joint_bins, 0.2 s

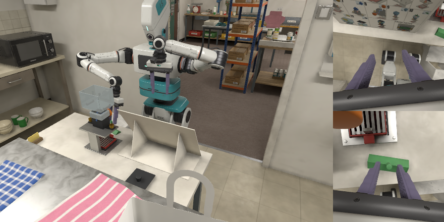R joints 95 38 -108 121 -109 77 -80, 418 -144 66, 23 -5 -97, -22 -98 0, 40. L joints 119 45 -87 111 -62 103 86, 369 179 318, 0 0 -100, 27 -96 0, 66. Torso joints 317. Base. Camera 1348 706 810, -78 -39 -48, -45 89 0

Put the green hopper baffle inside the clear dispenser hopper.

125 127 126 125 124 125 127 80 128 128 128 128 128 128 128 131 128 128 128 128
